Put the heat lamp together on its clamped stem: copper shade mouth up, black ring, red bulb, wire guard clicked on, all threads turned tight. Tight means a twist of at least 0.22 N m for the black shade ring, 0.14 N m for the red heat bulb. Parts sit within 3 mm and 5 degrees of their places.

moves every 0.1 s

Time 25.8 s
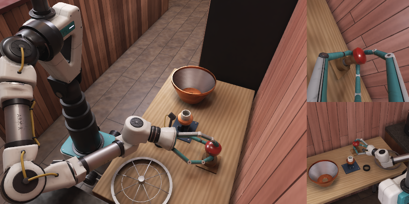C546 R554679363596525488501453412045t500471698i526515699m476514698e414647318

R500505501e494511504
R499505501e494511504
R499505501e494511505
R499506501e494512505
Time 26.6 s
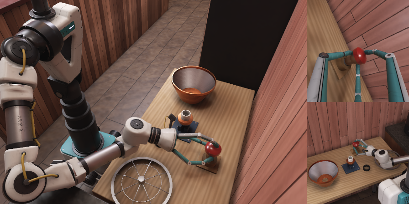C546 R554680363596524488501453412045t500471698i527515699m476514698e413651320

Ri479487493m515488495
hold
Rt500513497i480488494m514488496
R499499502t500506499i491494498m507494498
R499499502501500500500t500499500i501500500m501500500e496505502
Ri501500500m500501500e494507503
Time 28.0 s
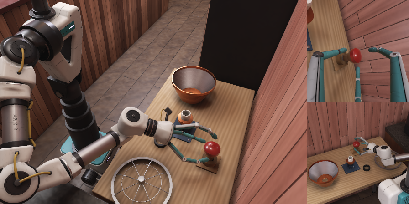C546 R549673364593536489515439422082t500452700i541523699m459524700e411647317

R472486513469484526500t500499500
R472491515469482527500
R473494516470480527500e517455490
R474496516471478527500
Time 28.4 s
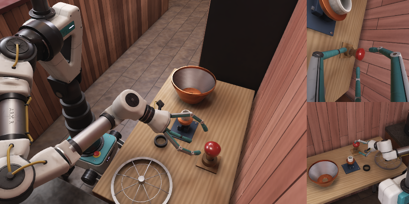C546 R539672369581557490546426451084t500451699i542524699m459524700e415633313

R475497516473476527500
R476498517475474527500
R476499517476472526500
R476500517478470526500
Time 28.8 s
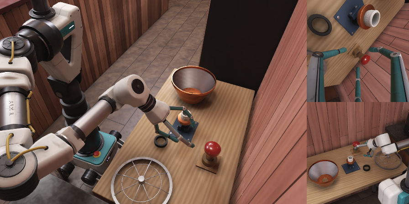C546 R531673374565576493575435489084t500451699i542524699m459524700e422621312

R477500516480469526500
R477501516482468526500e522465505
R478502516484467525500
R478502516486466525500
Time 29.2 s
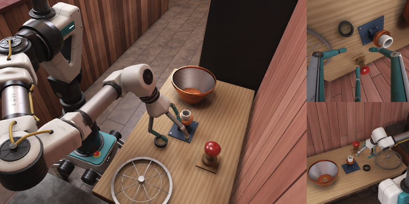C546 R523675379544590495587459529084t500451699i542524699m459524700e429610314

R478503516488465525500
R479505515490464524500
R480507515493464524500
R482509514495466522500
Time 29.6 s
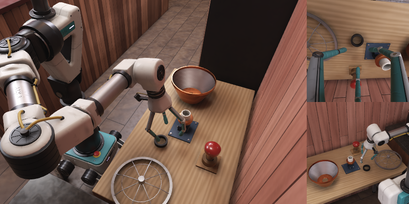C546 R515678383520598498575486564084t500451699i542524699m459524700e437604317

R485510513497468520500e521492512
R488513510499473516500
R492516506500479513500
R496515504500486509500
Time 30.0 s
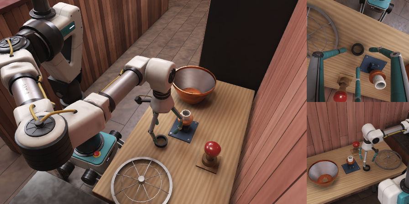C546 R510682386503600500555498583084t500451699i542524699m459524700e443602321

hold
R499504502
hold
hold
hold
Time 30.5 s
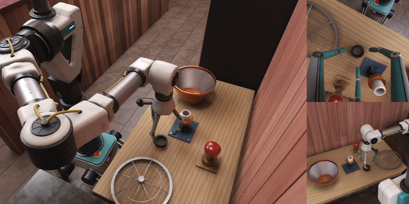C546 R510684386500600500552500586084t500451699i542524699m459524700e445603322

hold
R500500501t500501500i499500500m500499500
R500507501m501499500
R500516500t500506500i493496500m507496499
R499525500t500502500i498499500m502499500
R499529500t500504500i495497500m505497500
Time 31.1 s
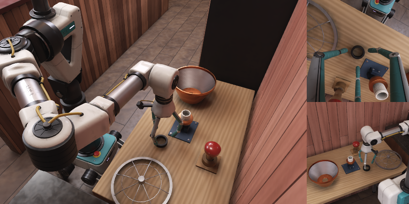C546 R510688386500600500552500586075t500456700i538522699m463521699e445605322

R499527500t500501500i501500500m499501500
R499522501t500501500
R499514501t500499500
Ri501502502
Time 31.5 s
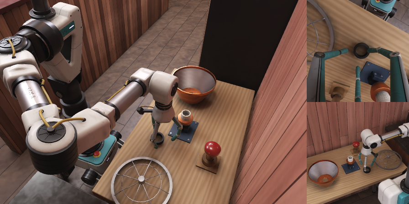C546 R510694386500600501551499586074t500456700i537520697m462522699e445609322

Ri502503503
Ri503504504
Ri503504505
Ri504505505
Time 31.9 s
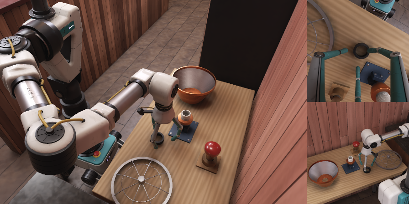C546 R510695386500600502551498586074t500456699i537520696m462522699e445609322

R499508500i504505506
R499499500i504506506e500496500
R499489500i505506506e500490500
R498476501i505507504
